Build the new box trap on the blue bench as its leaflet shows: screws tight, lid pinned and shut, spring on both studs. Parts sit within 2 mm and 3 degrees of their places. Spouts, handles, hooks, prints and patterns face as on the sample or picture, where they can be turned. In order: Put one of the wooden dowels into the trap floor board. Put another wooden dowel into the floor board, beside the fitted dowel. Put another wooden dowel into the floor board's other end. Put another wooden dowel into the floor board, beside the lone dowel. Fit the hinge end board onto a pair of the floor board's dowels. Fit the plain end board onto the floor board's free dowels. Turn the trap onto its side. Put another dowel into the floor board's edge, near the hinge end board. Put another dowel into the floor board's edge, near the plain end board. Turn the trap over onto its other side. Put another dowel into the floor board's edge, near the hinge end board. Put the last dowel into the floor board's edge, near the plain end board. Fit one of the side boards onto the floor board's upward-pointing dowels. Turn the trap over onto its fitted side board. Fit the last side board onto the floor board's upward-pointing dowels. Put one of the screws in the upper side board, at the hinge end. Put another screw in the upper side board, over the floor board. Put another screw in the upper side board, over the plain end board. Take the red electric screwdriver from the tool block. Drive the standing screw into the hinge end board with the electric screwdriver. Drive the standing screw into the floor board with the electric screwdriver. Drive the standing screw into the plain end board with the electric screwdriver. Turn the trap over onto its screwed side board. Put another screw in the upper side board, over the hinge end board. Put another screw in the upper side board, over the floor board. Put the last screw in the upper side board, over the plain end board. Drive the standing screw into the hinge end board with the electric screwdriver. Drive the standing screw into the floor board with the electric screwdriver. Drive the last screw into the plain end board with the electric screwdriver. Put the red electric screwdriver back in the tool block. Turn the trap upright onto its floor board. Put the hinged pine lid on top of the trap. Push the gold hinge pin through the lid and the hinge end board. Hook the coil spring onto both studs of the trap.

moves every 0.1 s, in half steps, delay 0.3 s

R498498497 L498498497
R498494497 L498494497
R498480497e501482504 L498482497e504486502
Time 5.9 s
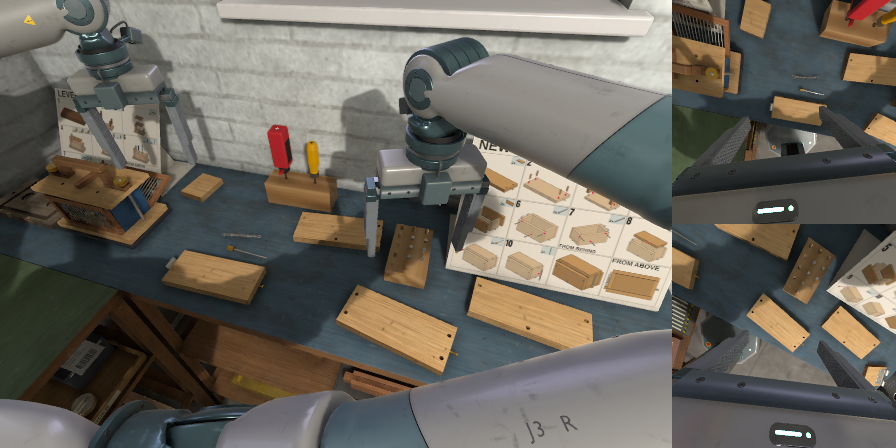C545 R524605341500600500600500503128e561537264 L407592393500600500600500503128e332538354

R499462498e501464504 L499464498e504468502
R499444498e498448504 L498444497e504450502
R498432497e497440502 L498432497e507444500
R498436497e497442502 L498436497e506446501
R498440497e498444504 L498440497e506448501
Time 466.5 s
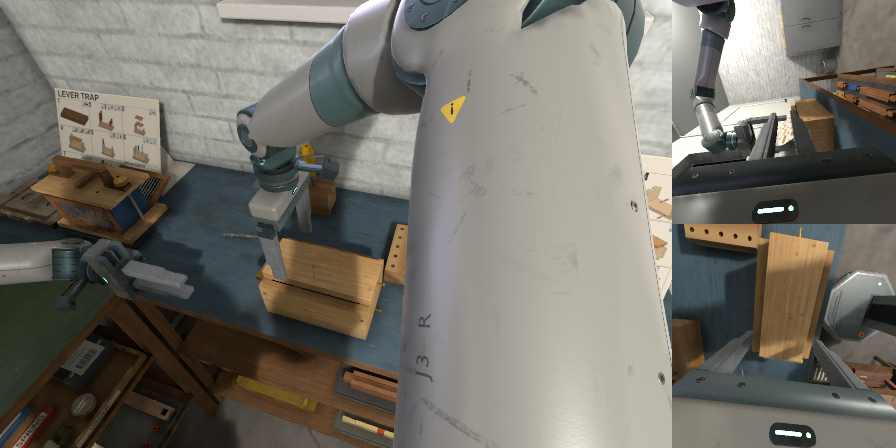C545 R471626360500600501465501406113e519515303 L424626342595500470500600499024e303583316

B500547500
B499540500
B499526499
hold
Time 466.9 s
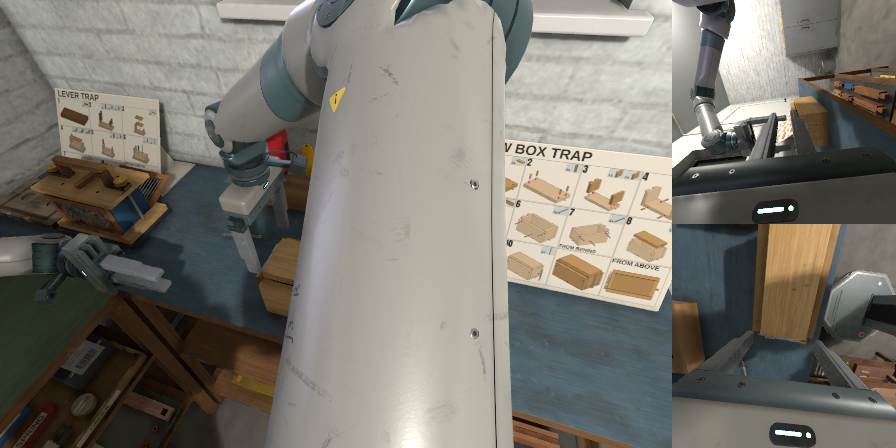C545 R456626365500600501465501406113e504515308 L408626348595500470500600499024e288583321

hold
hold
L499498498
hold
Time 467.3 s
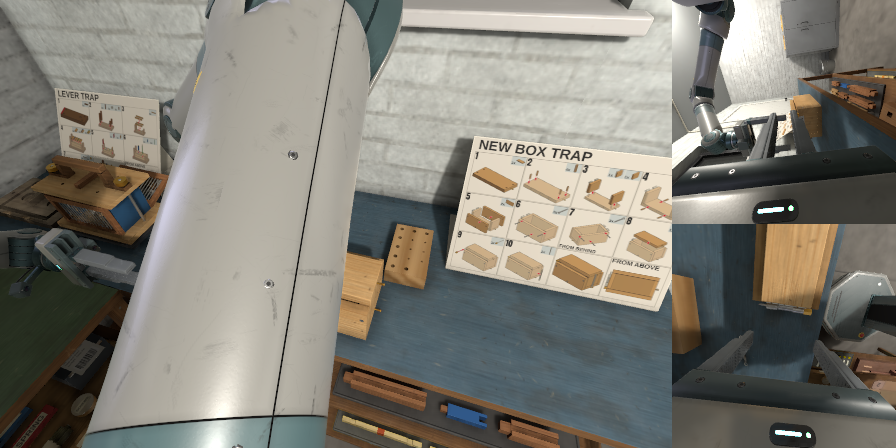C545 R444626369501600500465501406113e493515311 L396626351595499469500600499024e277583325

hold
hold
hold
hold
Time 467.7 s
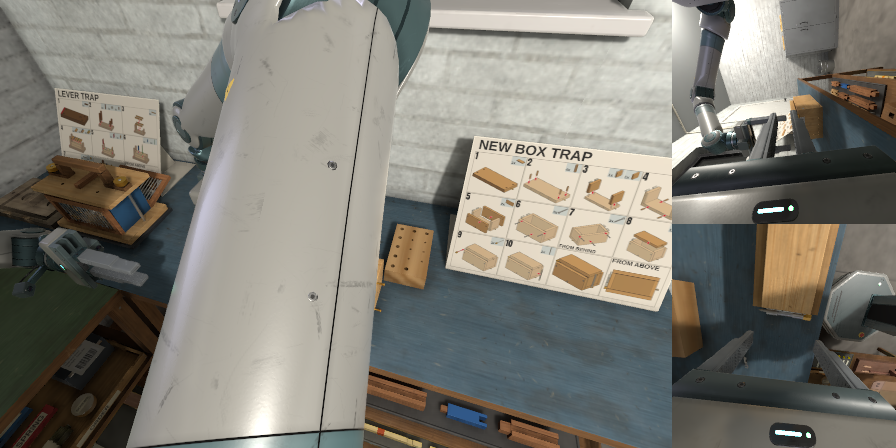C545 R446626369500600500465500406113e493515311 L398626351595500469500600499024e277583325

hold
hold
hold
hold
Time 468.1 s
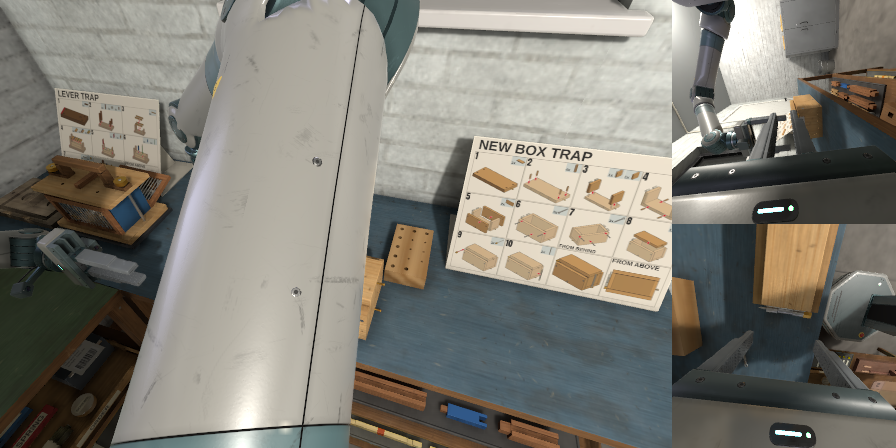C545 R446626369500600500465501406113e493515311 L398626351595500469500600499024e277583325

R497504505501498504460
R493512517501496508460
R482526540503494516460
R472540560505490526460
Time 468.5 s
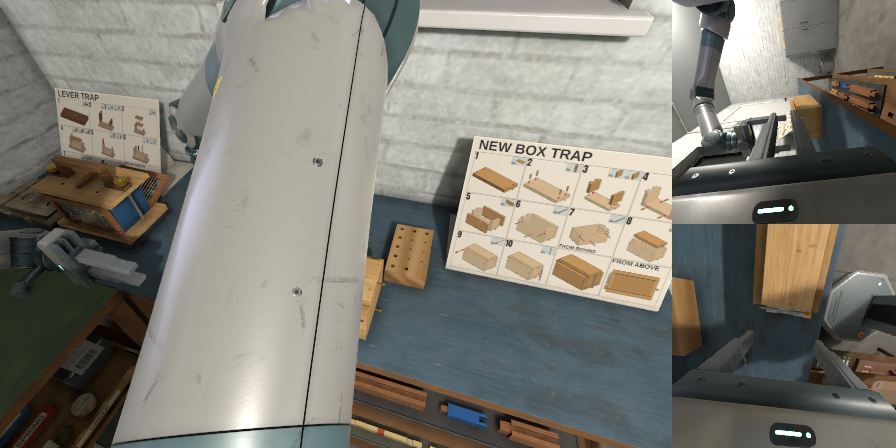C545 R446626369500600500465501406113e493515311 L398626351595500469500600499024e277583325

R459554584507486533463
R451564599510484541500
R446570609511484545500
R447570611514484546500e496664537
